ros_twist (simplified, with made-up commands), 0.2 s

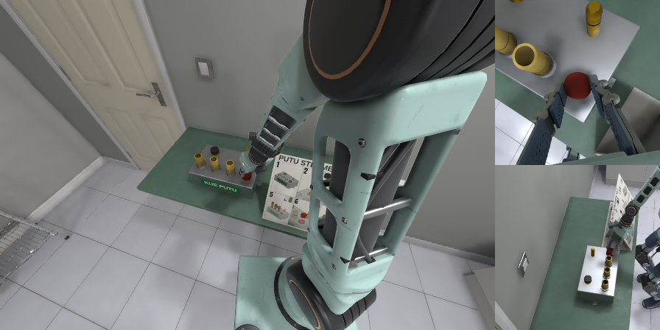R 432 156 147, 35 20 -91, 50 -87 0, 38. Camera -3 138 704, 65 3 -76, 4 -100 0

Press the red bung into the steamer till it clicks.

twist: {linear: {x: 0.002, y: 0.000, z: -0.023}, angular: {x: 0.00, y: 0.00, z: 0.00}}
gripper: {position: 0.028}
